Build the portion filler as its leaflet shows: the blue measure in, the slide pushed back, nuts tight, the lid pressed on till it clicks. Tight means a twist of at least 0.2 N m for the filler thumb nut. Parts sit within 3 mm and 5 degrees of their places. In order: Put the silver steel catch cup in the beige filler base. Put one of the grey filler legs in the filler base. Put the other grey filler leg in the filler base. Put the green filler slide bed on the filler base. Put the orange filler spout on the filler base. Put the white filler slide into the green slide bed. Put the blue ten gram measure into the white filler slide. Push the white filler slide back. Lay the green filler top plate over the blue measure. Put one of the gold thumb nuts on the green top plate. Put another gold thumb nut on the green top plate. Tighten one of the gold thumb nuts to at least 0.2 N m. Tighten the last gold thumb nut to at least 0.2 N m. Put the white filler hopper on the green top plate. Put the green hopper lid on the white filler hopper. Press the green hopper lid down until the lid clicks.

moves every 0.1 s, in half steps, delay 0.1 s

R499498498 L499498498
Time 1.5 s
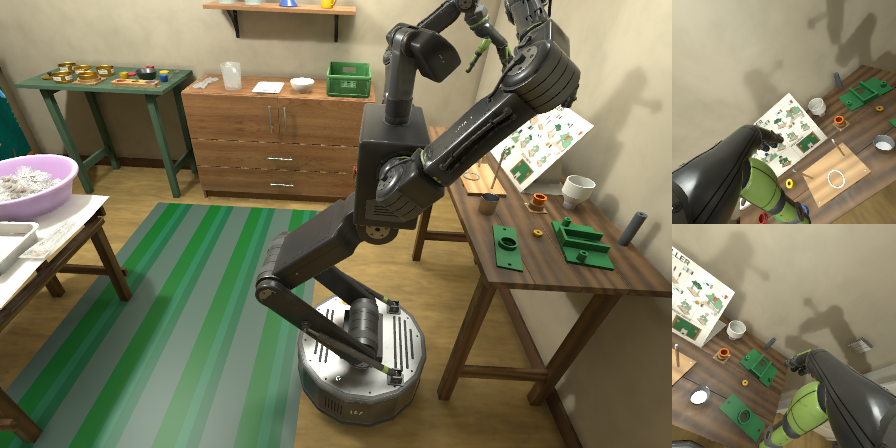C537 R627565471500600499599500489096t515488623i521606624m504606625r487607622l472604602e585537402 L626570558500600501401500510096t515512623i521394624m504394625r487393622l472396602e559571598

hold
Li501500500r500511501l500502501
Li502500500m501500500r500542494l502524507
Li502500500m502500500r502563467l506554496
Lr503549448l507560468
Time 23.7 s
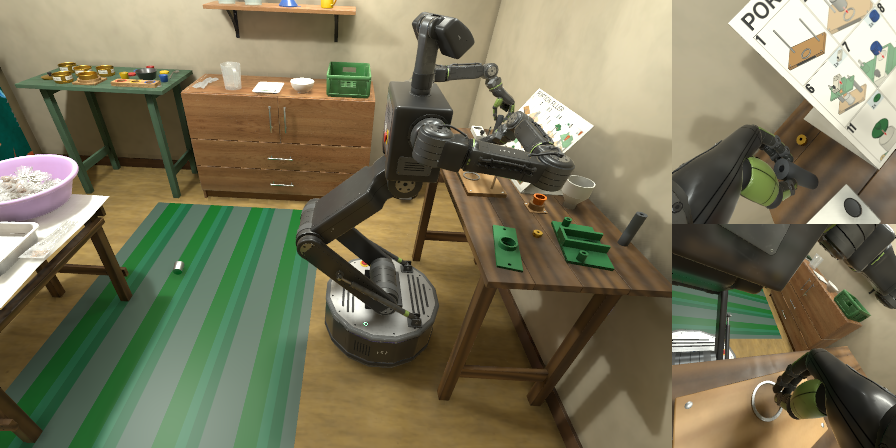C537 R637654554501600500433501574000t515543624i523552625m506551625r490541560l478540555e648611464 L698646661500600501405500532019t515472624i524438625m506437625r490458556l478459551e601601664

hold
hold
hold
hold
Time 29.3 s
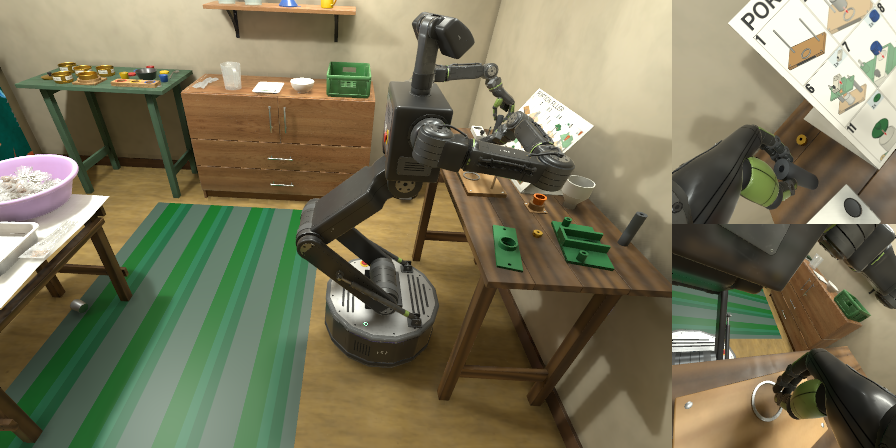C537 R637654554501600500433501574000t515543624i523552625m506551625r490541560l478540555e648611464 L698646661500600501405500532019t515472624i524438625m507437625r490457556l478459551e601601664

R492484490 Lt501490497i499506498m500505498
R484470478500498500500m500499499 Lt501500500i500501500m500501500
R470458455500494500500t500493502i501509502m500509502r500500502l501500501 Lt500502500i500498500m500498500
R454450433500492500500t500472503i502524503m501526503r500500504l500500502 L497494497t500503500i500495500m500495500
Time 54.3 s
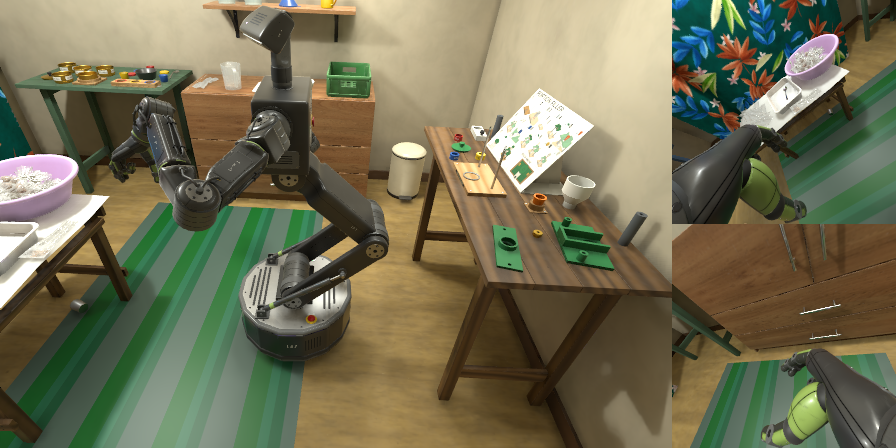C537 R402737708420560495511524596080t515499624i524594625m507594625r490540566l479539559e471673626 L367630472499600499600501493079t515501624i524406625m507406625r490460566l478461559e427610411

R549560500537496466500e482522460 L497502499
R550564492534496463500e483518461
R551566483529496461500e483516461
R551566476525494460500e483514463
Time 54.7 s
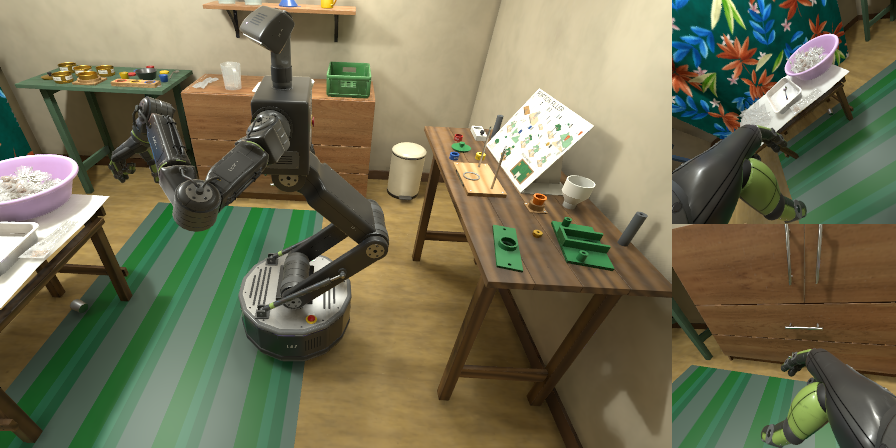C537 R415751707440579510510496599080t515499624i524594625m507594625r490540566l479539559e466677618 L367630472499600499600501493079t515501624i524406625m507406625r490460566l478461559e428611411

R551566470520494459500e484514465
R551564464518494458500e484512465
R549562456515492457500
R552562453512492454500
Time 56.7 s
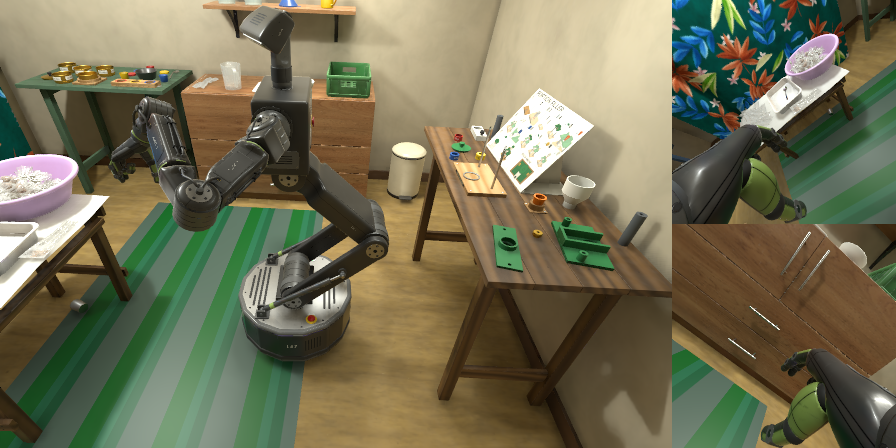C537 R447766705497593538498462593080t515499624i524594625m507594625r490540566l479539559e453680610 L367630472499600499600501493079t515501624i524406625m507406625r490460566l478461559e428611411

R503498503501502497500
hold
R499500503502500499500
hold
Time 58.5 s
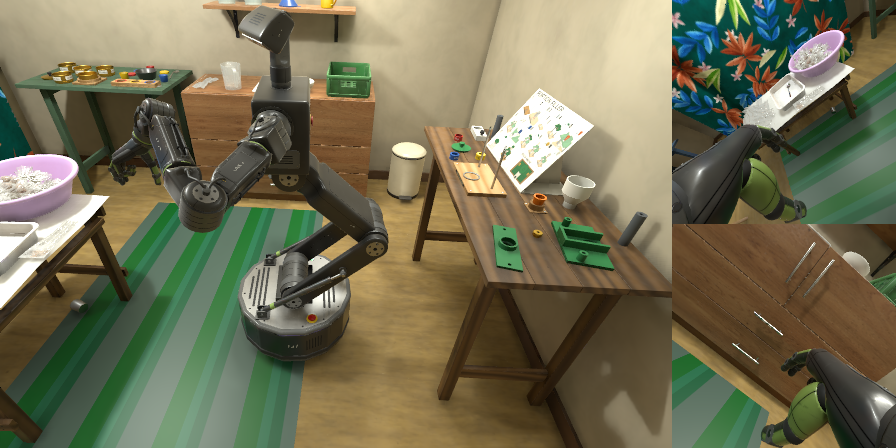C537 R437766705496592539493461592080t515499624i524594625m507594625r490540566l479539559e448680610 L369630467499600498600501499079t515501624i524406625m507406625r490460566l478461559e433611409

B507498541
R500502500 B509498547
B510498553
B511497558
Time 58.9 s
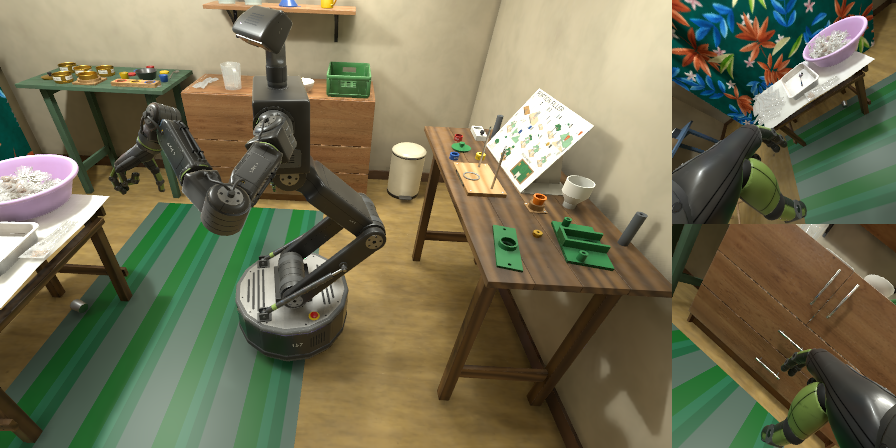C537 R411765701491592538481461590080t515499624i524594625m507594625r490540566l479539559e435680608 L376630455500600499599500513079t515501624i524406625m507406625r490460566l478461559e448611407

B513497565
B513497569
B513497572
B513497575
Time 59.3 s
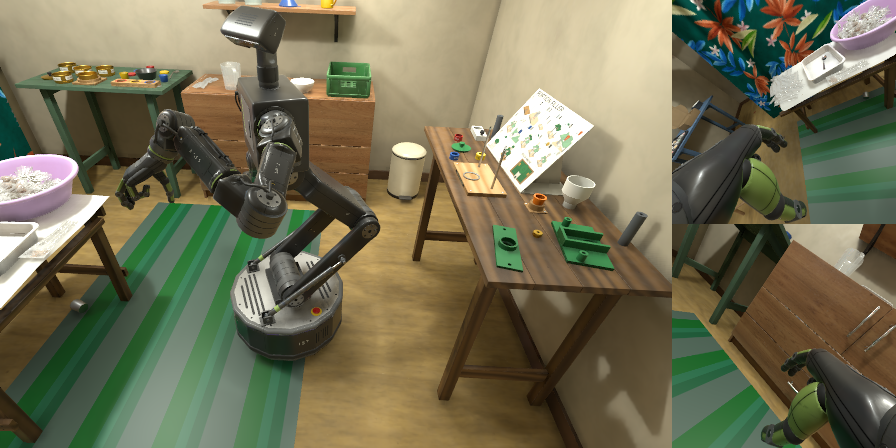C537 R373765687483592535463461584080t515499624i524594625m507594625r490540566l479539559e416680602 L390630440500600498595501533079t515501624i524406625m507406625r490460566l478461559e470610407

B514497578
B515497580
B515497582
B515497584
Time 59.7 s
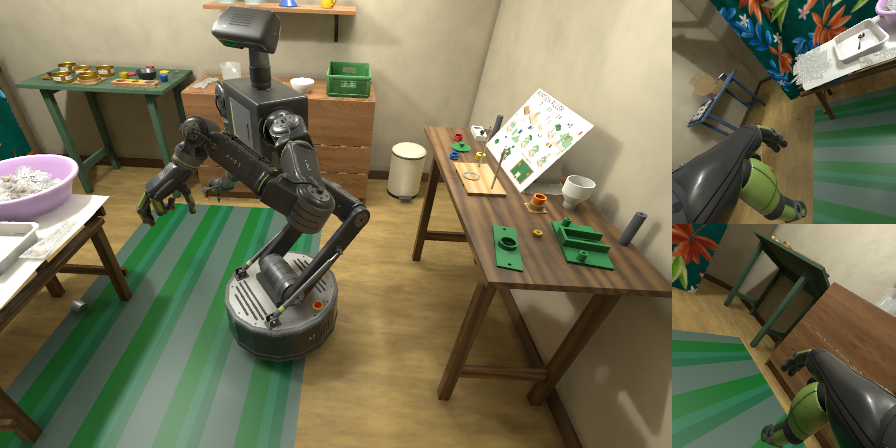C537 R333765661475592530443461572080t515499624i524594625m507594625r490540566l479539559e396680589 L410630426500600499584501555079t515501624i524406625m507406625r490460566l478461559e496610414

B515496584
B515496583
B515497582
B515497581
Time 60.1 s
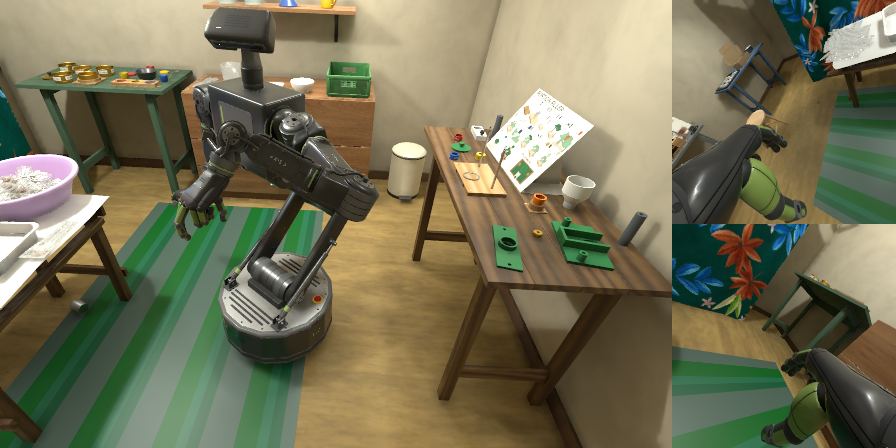C537 R300765626468592523427461556080t515499624i524594625m507594625r490540566l479539559e379680571 L434630417501600499567501574079t515501624i524406625m507406625r490460566l478461559e520610427

B515497578
B514497575
B513497572
B513496568
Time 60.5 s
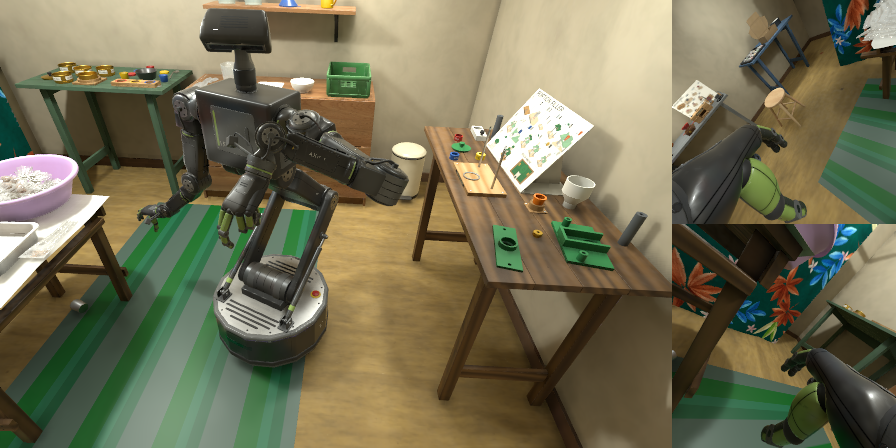C537 R277766582464592514415461535080t515499624i524594625m507594625r490540566l479539559e368680552 L458630414501600499546500589079t515501624i524406625m507406625r490460566l478461559e538610444

B512496564
B510497558
B509498553
B509498547
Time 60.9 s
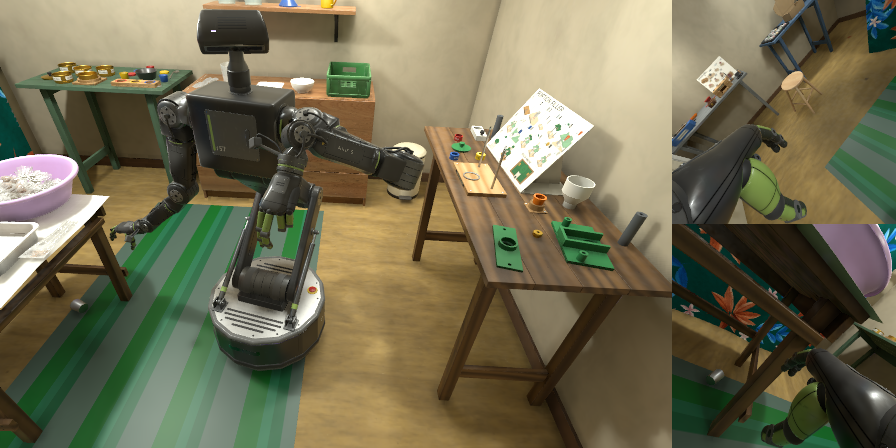C537 R268766553462592508411461522080t515499624i524594625m507594625r490540566l479539559e363680535 L474630416501600499532501595079t515501624i524406625m507406625r490460566l478461559e550610460

B508499540
B506499533
B505499527
B503499520
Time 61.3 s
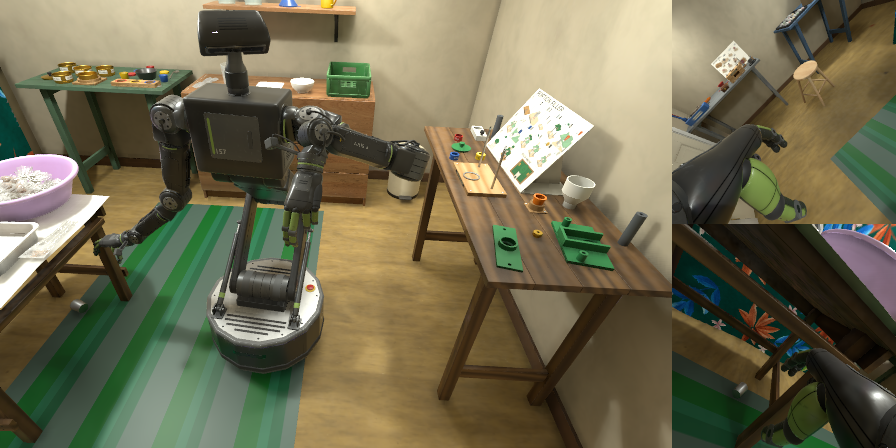C537 R265765533461592504409461512080t515499624i524594625m507594625r490540566l479539559e361680525 L484630418501600499522501598079t515501624i524406625m507406625r490460566l478461559e555610470

B502499512
B501500505
hold
hold
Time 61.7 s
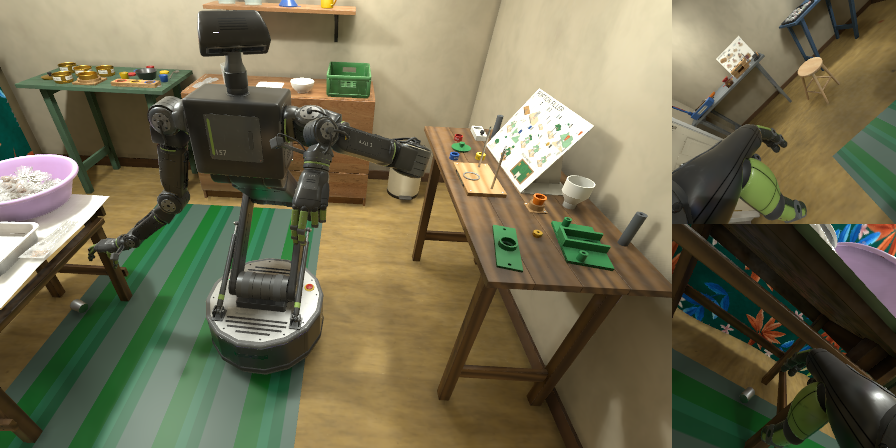C537 R265766528461592503408461510080t515499624i524594625m507594625r490540566l479539559e361680523 L487630419501600499519501598079t515501624i524406625m507406625r490460566l478461559e556610473

hold
hold
R500504500 L500504500
R500510500e500508500 L500510500e500506500
R500518500e502516499 L500518500e500516500
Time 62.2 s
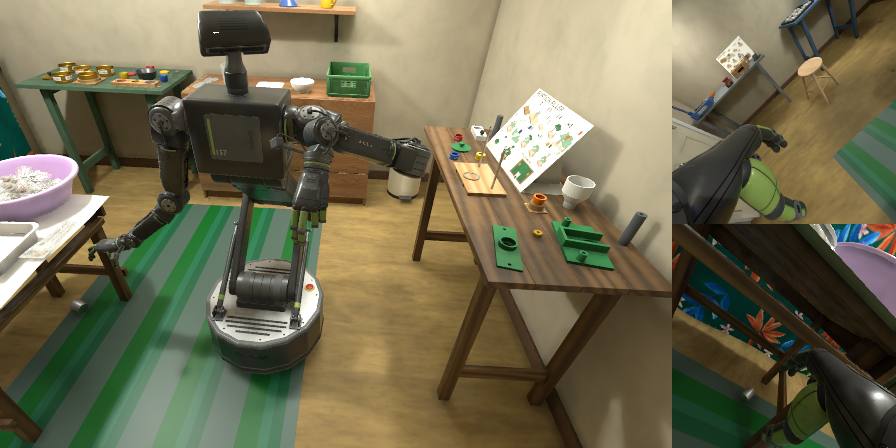C537 R265766528461592503409461510080t515499624i524594625m507594625r490540566l479539559e360681523 L487631419501600499519501598079t515501624i524406625m507406625r490460566l478461559e556610473

R500526500e502526499 L500526500e499526498
R500532500e502532499 L499532498e499532498
R500540500e500538500 L499540498e500538500
R499548498e494540500 L500548500e501540502
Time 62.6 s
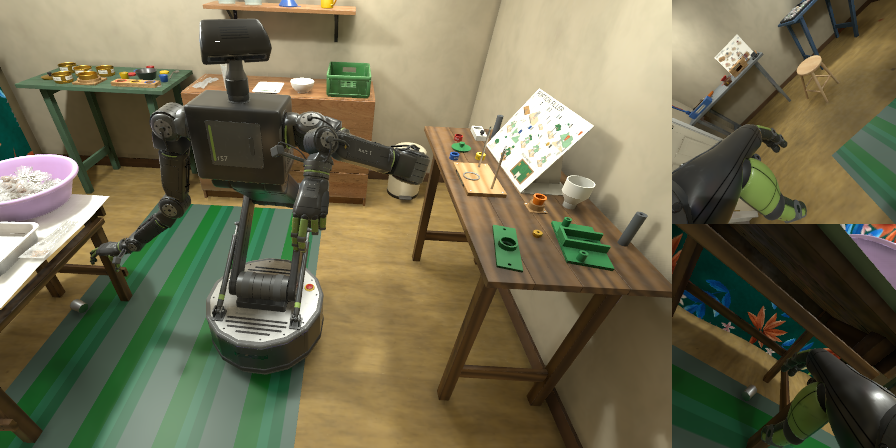C537 R265773528461592503409461510080t515499624i524594625m507594625r490540566l479539559e360687523 L486637419501600499519501598079t515501624i524406625m507406625r490460566l478461559e556617473

R499556498e485538501 L500554500e502542506
R500550500e494540500 L500550500e501542502
R500544500e500542500 L500546500e500542500
R500544500e500540500 L500542500e500542500
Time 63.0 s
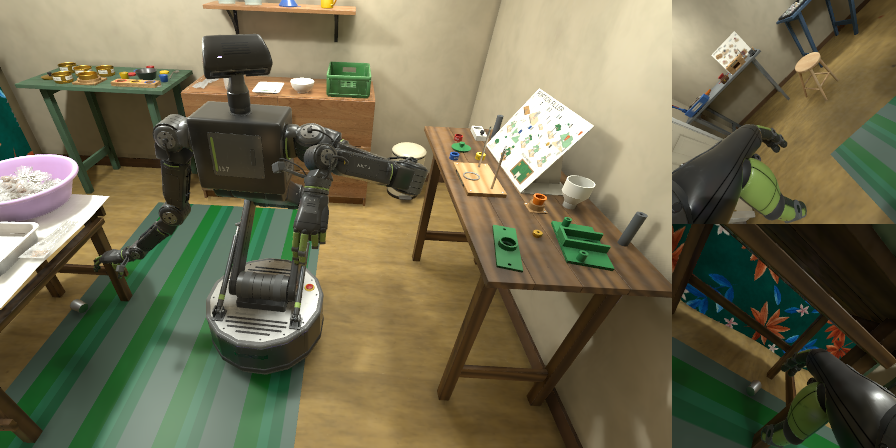C537 R265783528461592503408461510080t515499624i524594625m507594625r490540566l479539559e358696523 L487648419501600499519501598079t515501624i524406625m507406625r490460566l478461559e556626473

R500544500e500540500 L499542498e500542500
R500540500e504542501 L499542498e499540498
R500542500e503542501 L499544498e500540500
R500546500e498540501 L500544500e500542500
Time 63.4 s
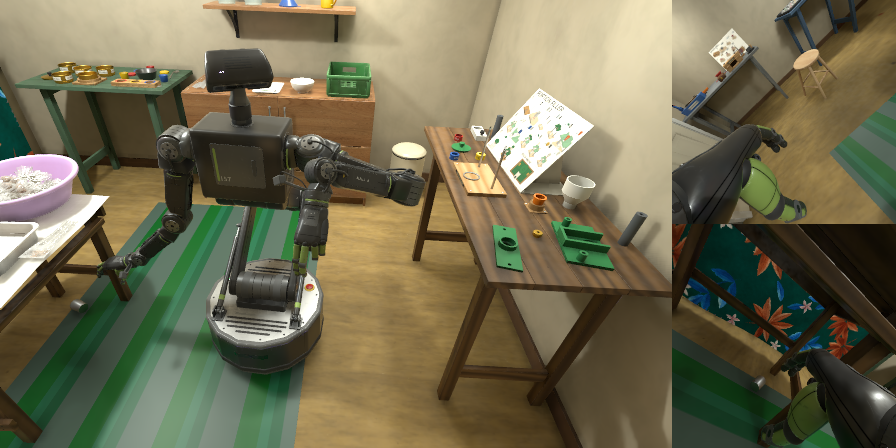C537 R265792528461592503408461510080t515499624i524594625m507594625r490540566l479539559e358705523 L487657419501600499519501598079t515501624i524406625m507406625r490460566l478461559e556635473

R500544500e500542500 L500542500e500542500
R500544500e502542499 L500544500e500542500
R500542500e504542499 L499544498e500542500
R499540498e504542499 L500542500e499540498
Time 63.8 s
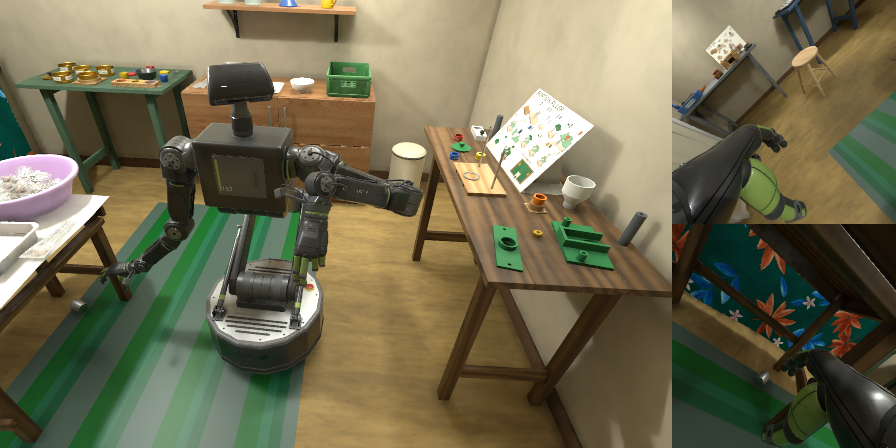C537 R265802528461592503409461510080t515499624i524594625m507594625r490540566l479539559e358714523 L487666419501600499519501598079t515501624i524406625m507406625r490460566l478461559e556645473

R500544500e500540500 L500542500e500540500
R500544500e500542500 L500542500e500540500
R500544500e500542500 L499544498e500542500
R500542500e504542501 L499542498e499540498
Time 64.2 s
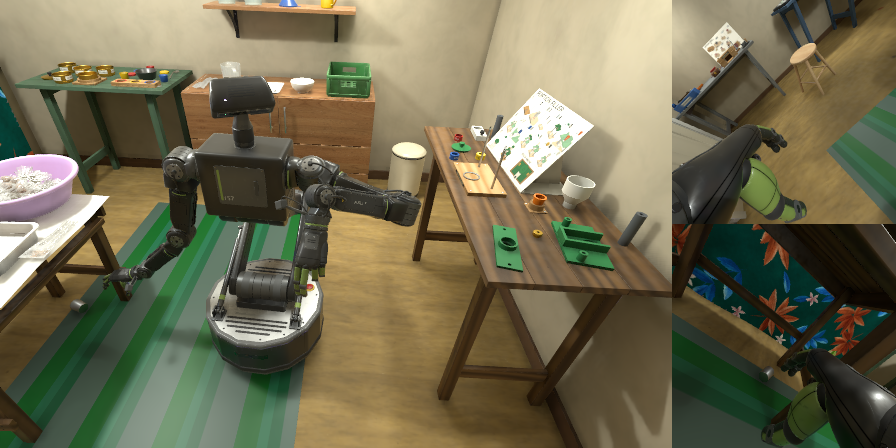C537 R265811528461592503408461510080t515499624i524594625m507594625r490540566l479539559e358723523 L487675419501600499519501598079t515501624i524406625m507406625r490460566l478461559e556654473

R500542500e503542501 L499544498e500542500
R500544500e500540500 L500544500e500542500
R500544500e500540500 L500544500e500540500
R499542498e502542499 L500542500e500540500
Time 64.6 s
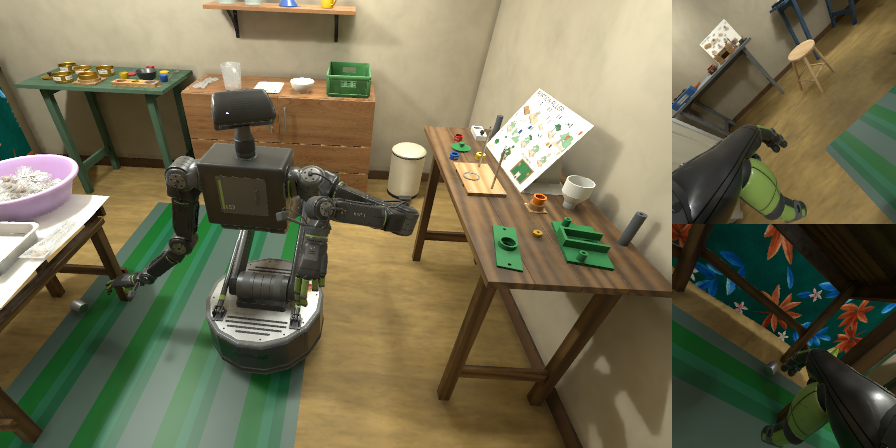C537 R265821528461592503409461510080t515499624i524594625m507594625r490540566l479539559e358732523 L486685419501600499519501598079t515501624i524406625m507406625r490460566l478461559e556663473

R500542500e502542499 L499542498e500540500
R500542500e502542499 L499544498e500540500
R500542500e502542499 L499544498e500542500
R500544500e500540500 L502544499e500542500
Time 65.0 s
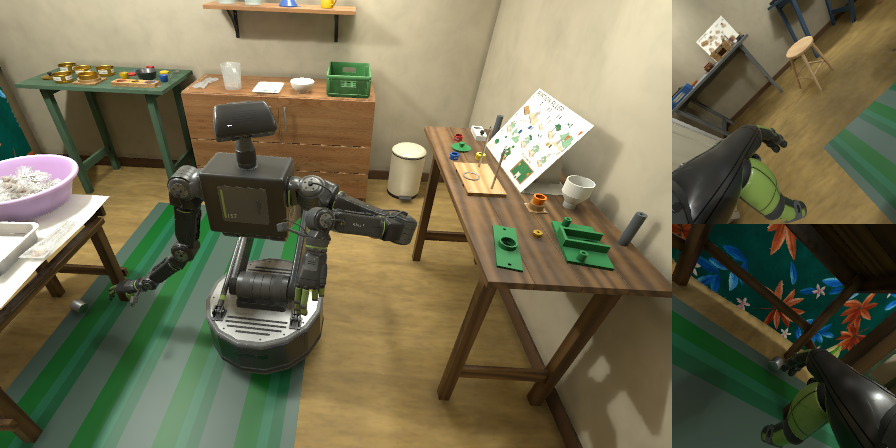C537 R265828528461592503408461510080t515499624i524594625m507594625r490540566l479539559e359741523 L486693419501600499519501598079t515501624i524406625m507406625r490460566l478461559e556672473

R500544500e500540500 L500542500e500542500
R500538500e506542500 L500538500e499540498
R500530500e516544499 L499530498e498536494
R500522500e515534499 L499522498e499528496
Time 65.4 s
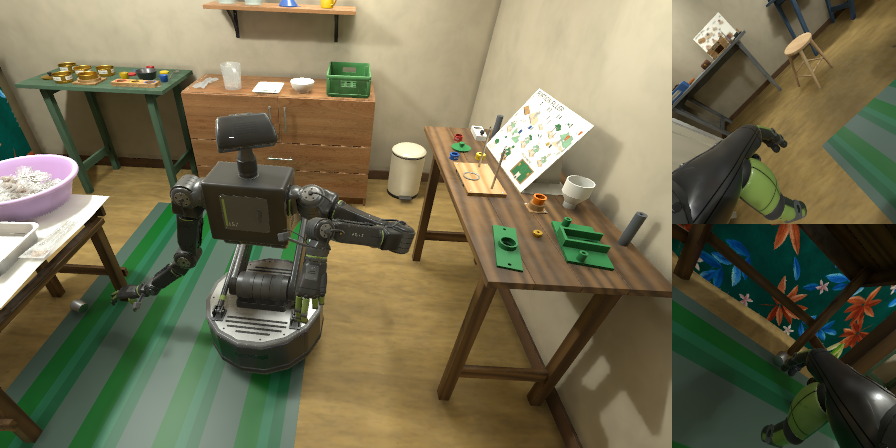C537 R265836528461592503409461510080t515499624i524594625m507594625r490540566l479539559e360750523 L487700419501600499519501598079t515501624i524406625m507406625r490460566l478461559e556680473

R500514500e506518500 L500514500e499514498
hold
R500504500
hold
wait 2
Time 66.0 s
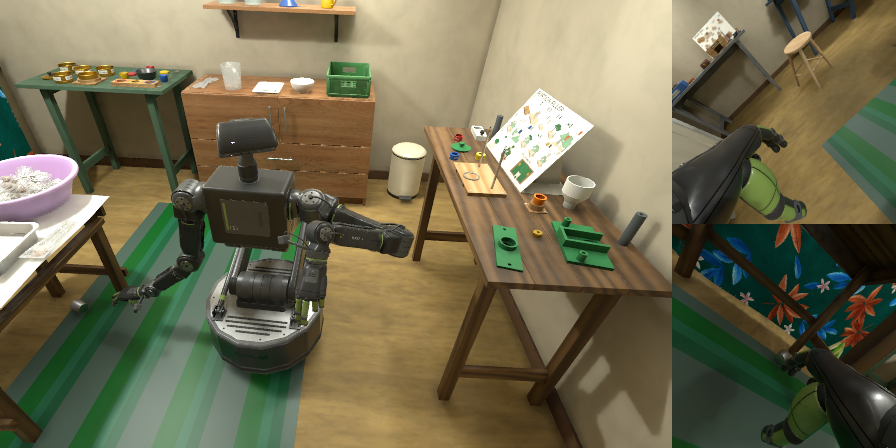C537 R265838528461592503408461510080t515499624i524594625m507594625r490540566l479539559e361752523 L487702419501600499519501598079t515501624i524406625m507406625r490460566l478461559e556682473

Rt502501501i500502500
Rt526516501i501513497m500507500r500499504l500500501
Rt551543491i502528489m499522500r499504528l500498509
Rt553567472i502537480m498539491r495541552l494516537
Rt523578456i502532478m498543482r490593533l484557541
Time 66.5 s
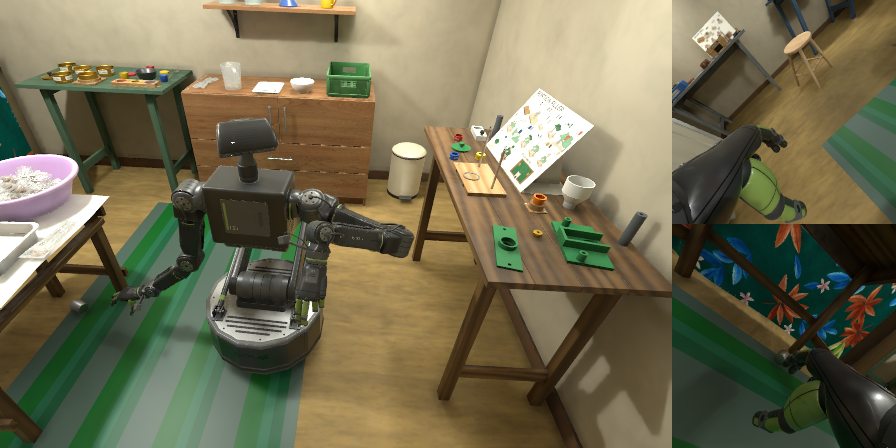C537 R265838528461592503408461510072t557526621i525615619m506611626r490540586l479537566e361752523 L487702419501600499519501598079t515501624i524406625m507406625r490460566l478461559e556682473

Rt489565459i501520483m499533479r493596500l480580514
Rt480538475m499516488r498560478l486564488
Rt487514490i500504496m500508493l496527485
Rt493504499i500502498r501505494l500509492
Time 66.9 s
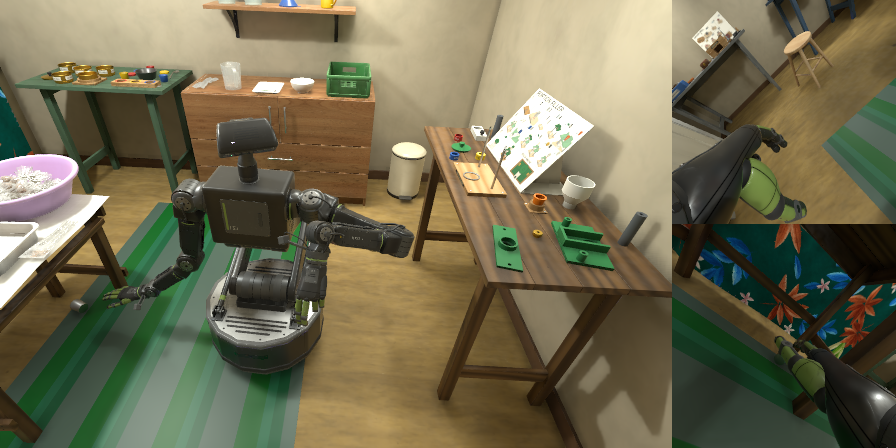C537 R265838528461592503409461510029t560602575i527642598m504651605r482642601l459617591e361752523 L487702419501600499519501598079t515501624i524406625m507406625r490460566l478461559e556682473

R503506497499500498500t497501500l501504496
R510512492498502494500
R517520488494504487500
R526530483490504482500
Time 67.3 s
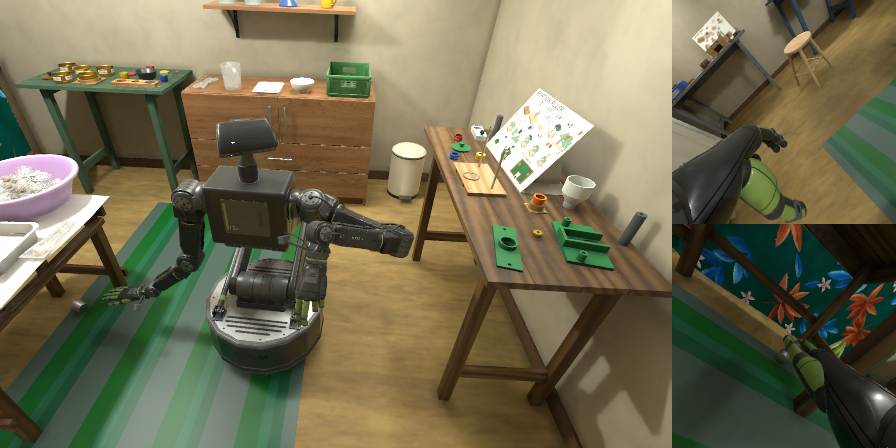C537 R266839527464593502407464511029t555604574i527643597m505654602r482644597l460623585e361753522 L487702419501600499519501598079t515501624i524406625m507406625r490460566l478461559e556682473

R533536478489504479500
R538540475488506477500
R536538475488506477500
R534538476486506477500
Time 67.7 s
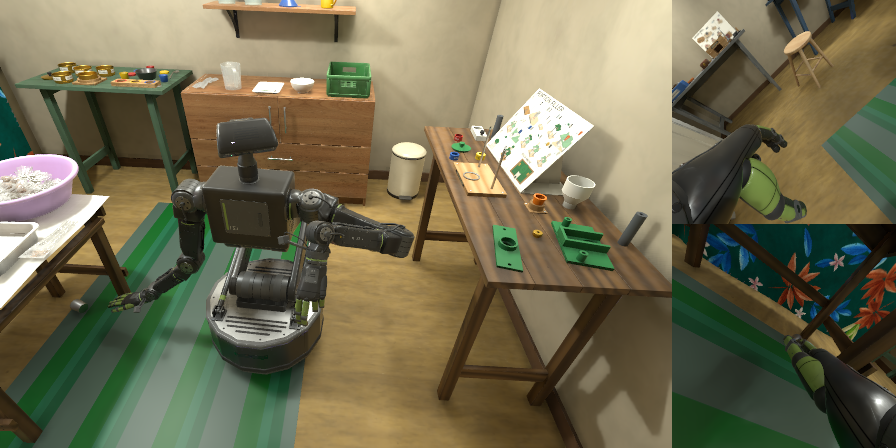C537 R274846522479598495404480518029t556604574i527643597m505654602r482644597l460623585e362753520 L487702419501600499519501598079t515501624i524406625m507406625r490460566l478461559e556682473

R531534479487506479500
R524528483490504484500
R515518489494502489500
R507510496
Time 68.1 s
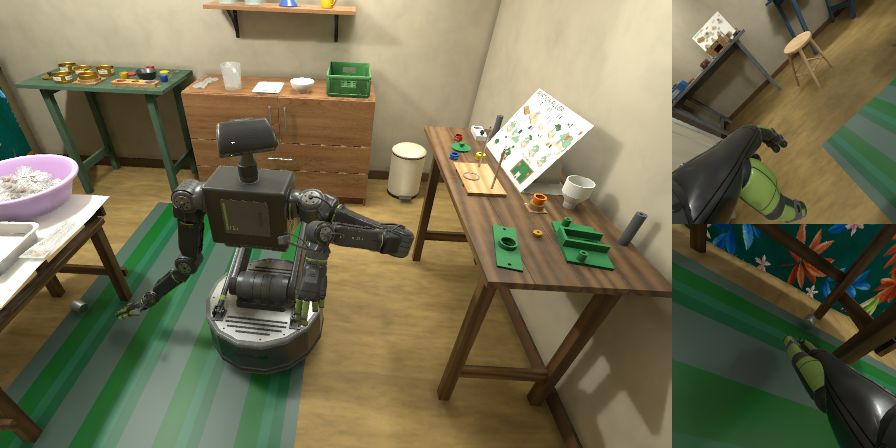C537 R280853518492599486403495522029t556604574i527643597m505654602r482644597l460623585e360752519 L487702419501600499519501598079t515501624i524406625m507406625r490460566l478461559e556682473

hold
hold
hold
B500496500
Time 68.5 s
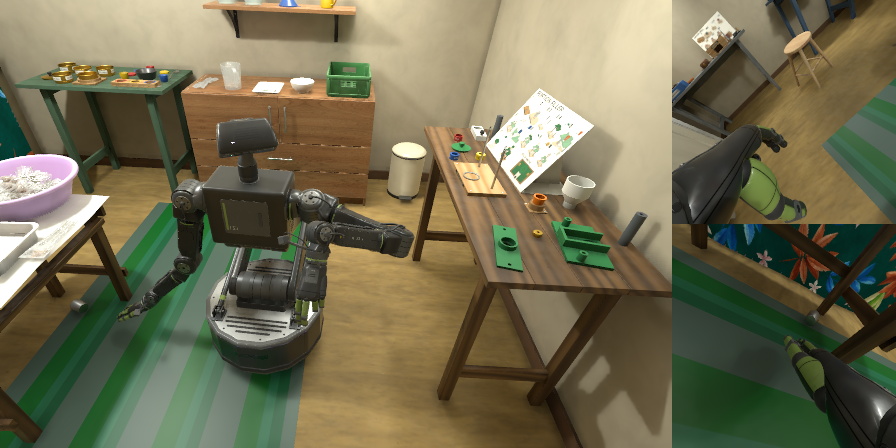C537 R281853517493599486403497522029t556604574i527643597m505654602r482644597l460623585e359752519 L487702419501600499519501598079t515501624i524406625m507406625r490460566l478461559e556682473

B499486499
B498475498
B498464497
B497455497
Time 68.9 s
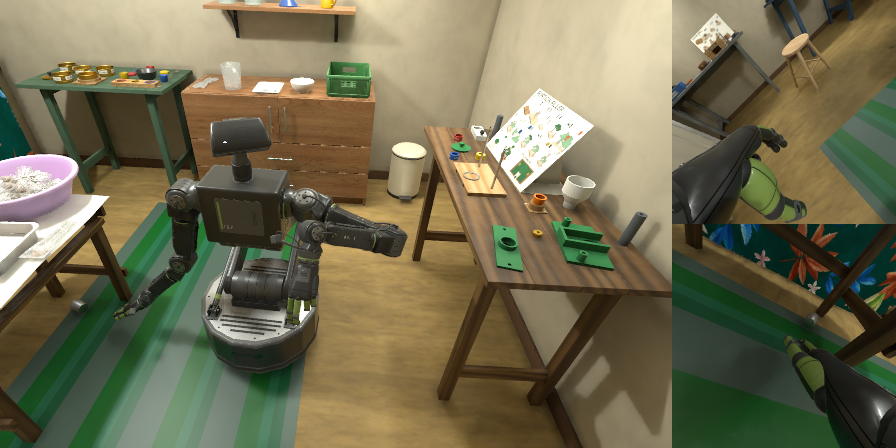C537 R271853520493599486403496523030t556604574i527643597m505654602r482644597l460623585e350752521 L477702420501600499520501598079t515501624i524406625m507406625r490460566l478461559e546682474

B496447496
B496441496
B496436496
B496434495
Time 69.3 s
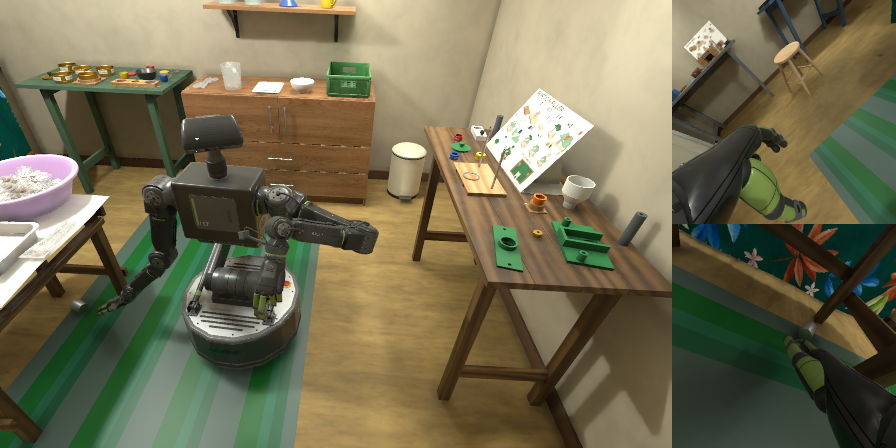C537 R243853527493599486403497524030t556604574i527643597m505654602r482644597l460623585e325752527 L446702425501600499521501598079t515501624i524406625m507406625r490460566l478461559e521682477

B495435495
B495437495
B496441496
B497446496
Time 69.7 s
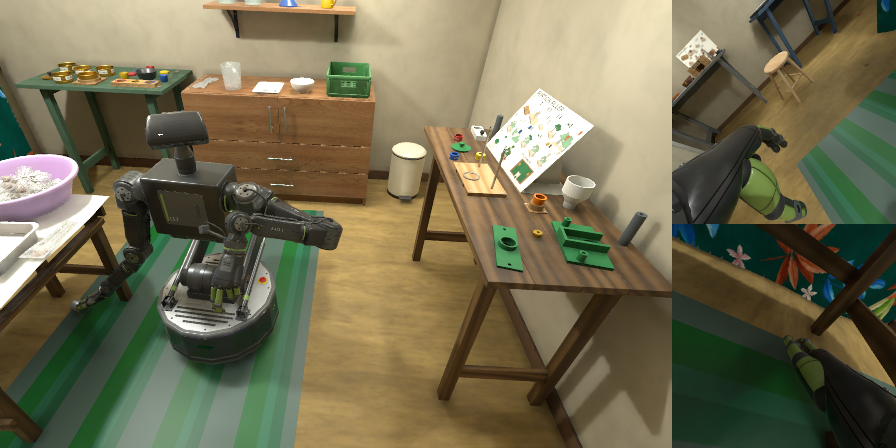C537 R219853534493599486403497525030t556604574i527643597m505654602r482644597l460623585e298752533 L421702429501600499522501597079t515501624i524406625m507406625r490460566l478461559e493682480

B497454497
B497463497
B498474498
B499485499
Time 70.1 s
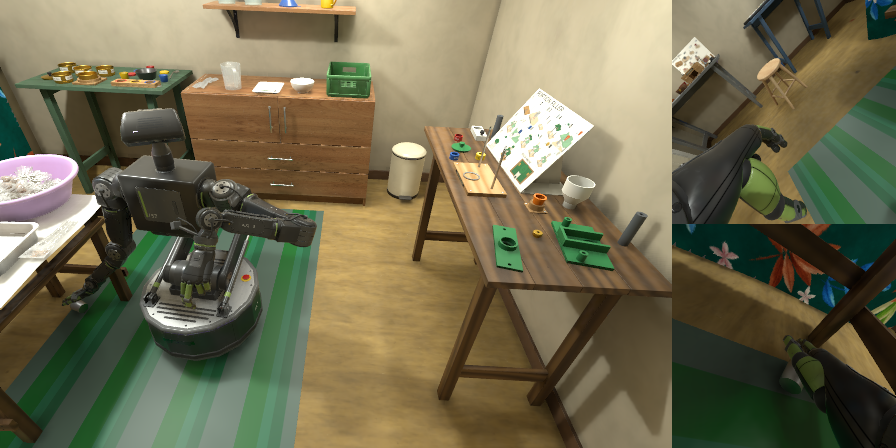C537 R203854538493599486404497526030t556604574i527643597m505654602r482644597l460623585e281752537 L404702432502600499523501597079t515501624i524406625m507406625r490460566l478461559e476682483

hold
hold
hold
hold
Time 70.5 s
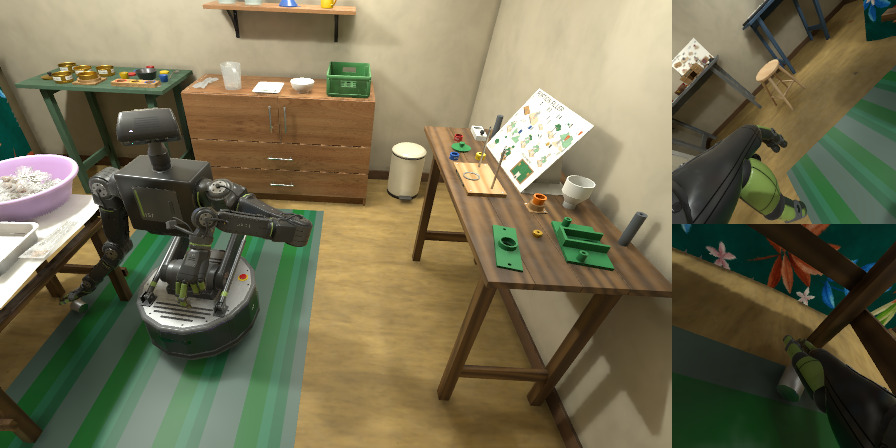C537 R202853539493599486404497526030t556604574i527643597m505654602r482644597l460623585e280752538 L403702432501600499523501597079t515501624i524406625m507406625r490460566l478461559e475682483

hold
R501504502499500498500
R501506502498500494500
R499506504497500491500
R499508504494500487500
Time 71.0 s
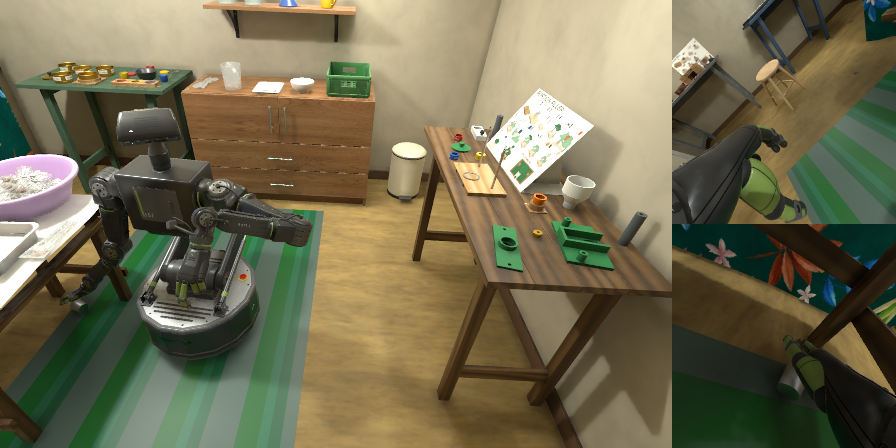C537 R202854539497599485404501526030t556604574i527643597m505654602r482644597l460623585e279752539 L403702432501600499523501597079t515501624i524406625m507406625r490460566l478461559e475682483

R500508506493500485500
R501510508495500485500
R500510506495500485500
R502508506493500485500
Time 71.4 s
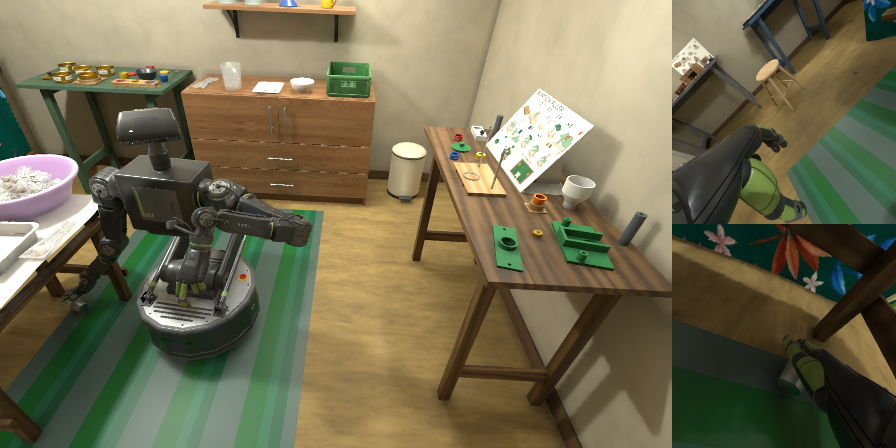C537 R202855540508598480404513526030t556604574i527643597m505654602r482644597l460623585e273750543 L403702432501600499523501597079t515501624i524406625m507406625r490460566l478461559e475682483

R500506506494500489500
R499506504498500494500
hold
R500502500499500498500
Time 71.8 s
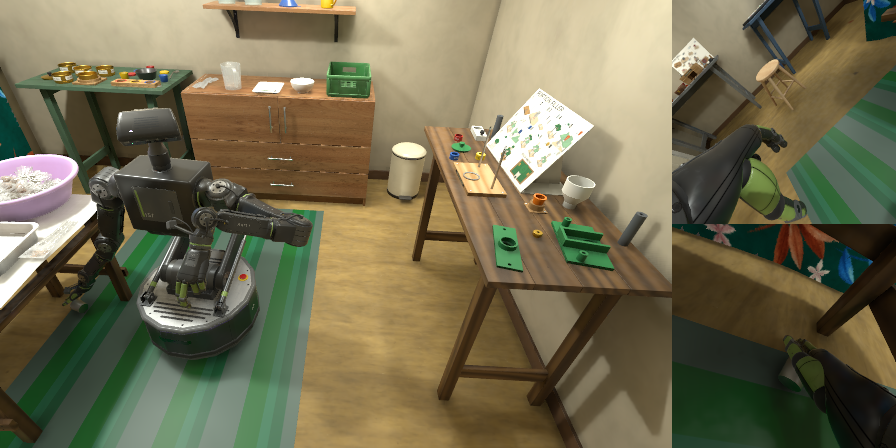C537 R203856541513597477405519526030t556604574i527643597m505654602r482644597l460623585e269749544 L403702432501600499523501597079t515501624i524406625m507406625r490460566l478461559e475682483

hold
hold
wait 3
R500504500
R500506500
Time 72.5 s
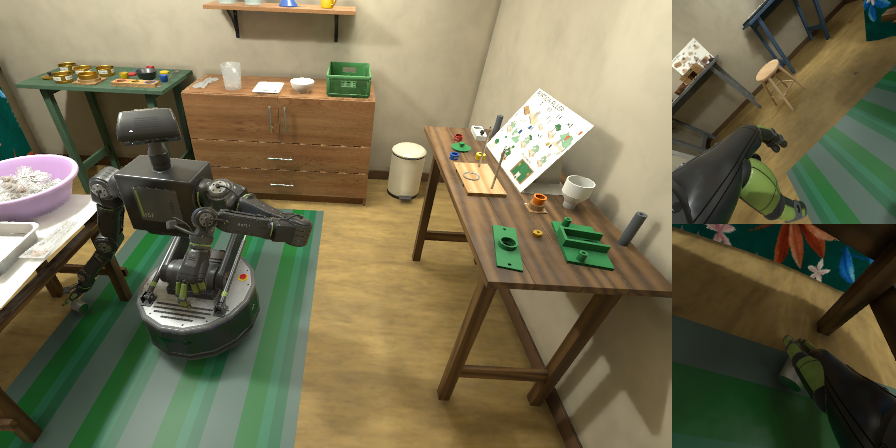C537 R203856541513596477405519526030t556604574i527643597m505654602r482644597l460623585e269749544 L403702432501600499523501597079t515501624i524406625m507406625r490460566l478461559e475682483

hold
hold
hold
R513500494499500498500
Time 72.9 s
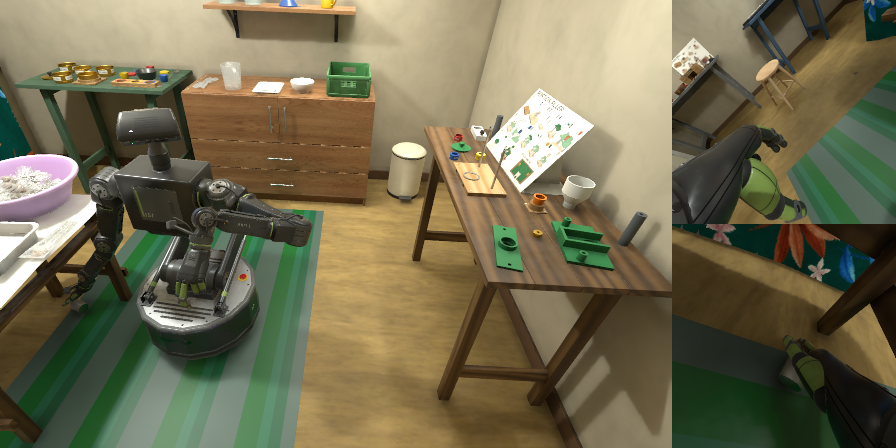C537 R203856541513596477405519526030t556604574i527643597m505654602r482644597l460623585e268748544 L403702432501600499523501597079t515501624i524406625m507406625r490460566l478461559e475682483

R526500489499500496500
R533500487498500494500
R535498486498500494500m499497503
R537498485498500494500
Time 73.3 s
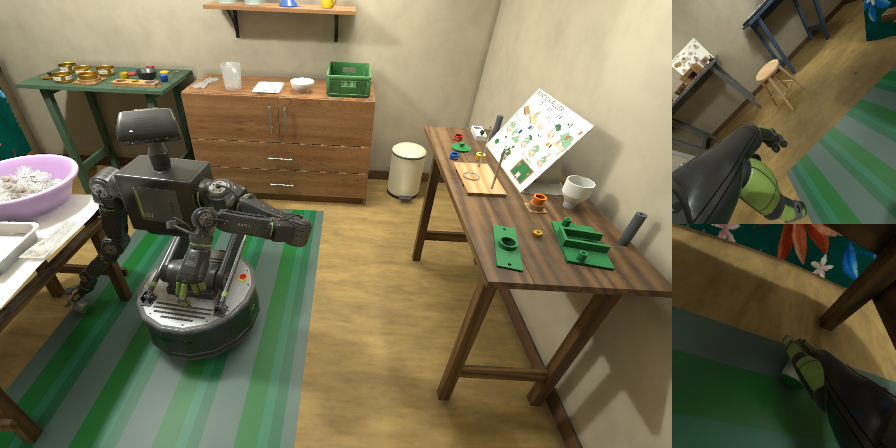C537 R209855538517596476406523525029t556604574i527643597m505653603r482644597l460623585e278752543 L403702432501600499523501597079t515501624i524406625m507406625r490460566l478461559e475682483

R537498483496500495500m499498501
R536498482496500495500m500502497
R537498483498500494500
R537498483498500494500r500501500
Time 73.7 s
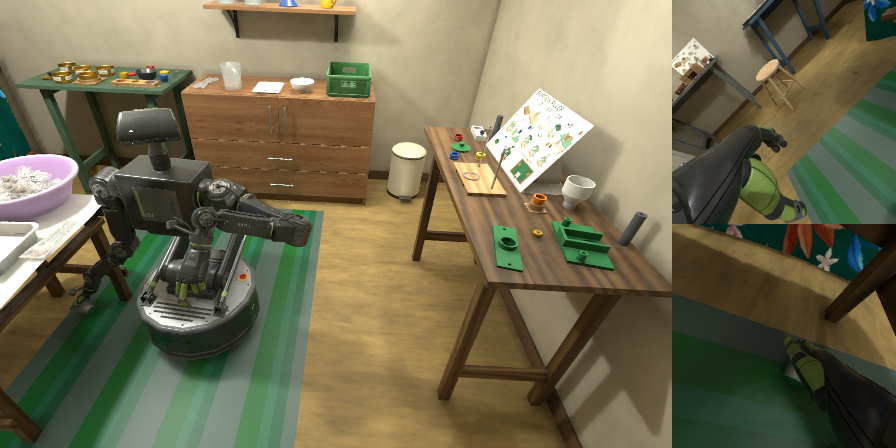C537 R218854534520594474407527525029t556604574i527643597m504653602r482645597l460623585e288753541 L403702432501600499523501597079t515501624i524406625m507406625r490460566l478461559e475682483

R537498483497500492500
R537498483497500492500r500499502
R537500485496500495500
R535500486496500495500e529500511
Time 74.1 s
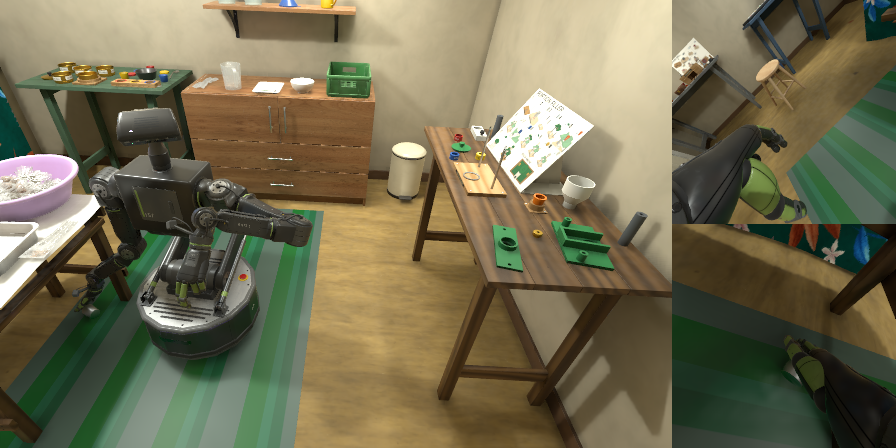C537 R226853531524593472408531524029t556604574i527643597m504653602r482646597l460623585e296754540 L403702432501600499523501597079t515501624i524406625m507406625r490460566l478461559e475682483

R528500489498500494500r500498502e523500520
R516500492r500498502e511500513
Rr500499501e504500505
Rr500500499
